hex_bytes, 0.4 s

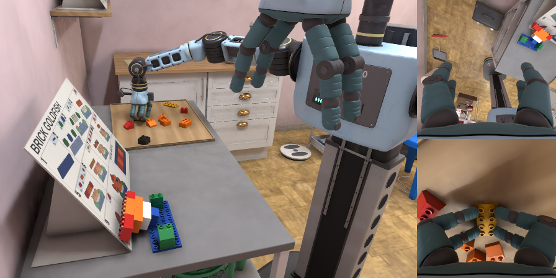R -252 507 1155, 0 100 0, 11 0 99, 20, tips 19 -18 108, 19 18 108, -19 18 108, -19 -18 108. L 95 105 331, 0 100 0, -61 0 79, 112, tips 19 66 131, 19 -66 131, -19 -66 131, -19 66 131. Base. Camera 511, 2 45 89, 100 -4 0

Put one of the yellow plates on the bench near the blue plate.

7E17AE6D18007FA82BF43800800800800800800800800800800800800804808801800800800000800800800800800800800800800800800800800800800
